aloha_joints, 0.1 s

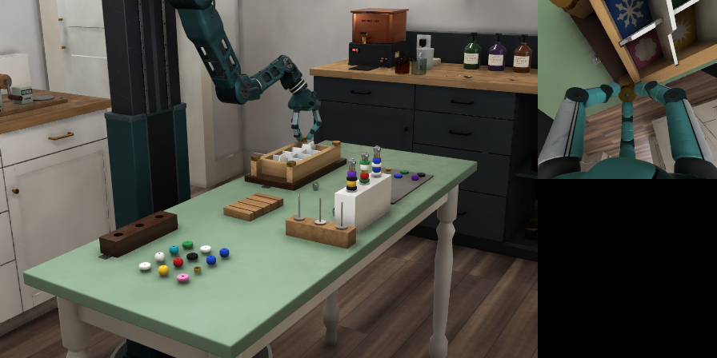R joints -92 25 79 -33 -82 -124, 124 476 83, 0 -1 -100, -83 -56 1, 25, tips 0 -21 151, 18 10 151, -18 10 151. Torso joints 762. Base. Camera 1353 -1413 644, -56 77 -30, 81 58 -2
[-1.602, 0.439, 1.370, -0.578, -1.428, -2.165, 0.17, 0.000, -0.021, 0.151, 0.018, 0.010, 0.151, -0.018, 0.010, 0.151, 0.762, 0.000, 0.000, 0.000]

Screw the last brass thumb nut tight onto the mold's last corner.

[-1.543, 0.363, 1.494, -0.298, -1.232, -2.693, 0.19, 0.000, -0.023, 0.152, 0.020, 0.011, 0.152, -0.019, 0.011, 0.152, 0.762, 0.000, 0.000, 0.000]
